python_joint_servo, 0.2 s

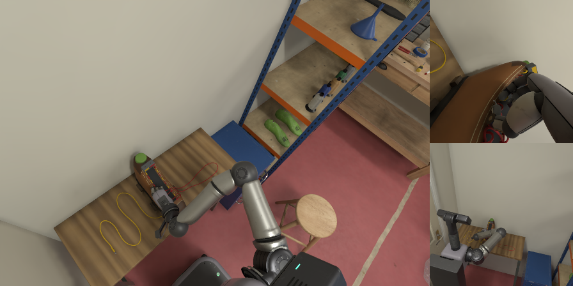R joints 106 29 52 121 21 88 -74, 526 -70 104, 47 -31 -82, 87 4 49, 5, tips 15 27 90, 15 52 92, 6 37 62, -8 34 55. Torso joints 781. Base. Camera 251 88 1043, 27 -46 -84, -68 -71 17
arm.servo_j([1.842, 0.507, 0.910, 2.113, 0.367, 1.541, -1.283])
arm.gripper.move(0.005)
arm.move_thumb(0.015, 0.027, 0.090)
arm.move_index(0.015, 0.052, 0.092)
arm.move_middle(0.006, 0.037, 0.062)
arm.move_ring(-0.008, 0.034, 0.055)
torso.move(0.781)
base.move(0.000, 0.000, 0.000)

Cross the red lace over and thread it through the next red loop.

arm.servo_j([1.834, 0.507, 0.903, 2.103, 0.357, 1.534, -1.280])
arm.move_thumb(0.015, 0.027, 0.091)
arm.move_middle(0.006, 0.037, 0.061)
